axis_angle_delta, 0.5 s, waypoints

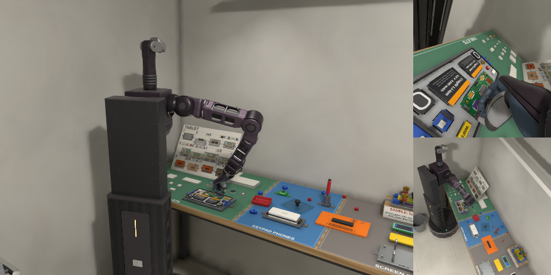R 185 -309 15, -4 -11 -99, 33 93 -12, 0, tips 14 34 90, 16 44 91, 5 36 62, -8 34 55, -18 33 50. Base. Camera -1351 -612 754, 94 23 -27, 24 -97 1

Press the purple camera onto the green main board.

position: -0.1 0.1 -1.7; rotation: 0.94 -0.32 -0.05 4.7; gripper: 0.0; thumb: 0.1 0.5 -0.3; index: 0.1 -0.7 -0.3; middle: 0.0 0.0 -0.5; ring: 0.0 0.1 -0.4; little: 0.1 0.1 -0.3
base: 0.0 0.0 0.0
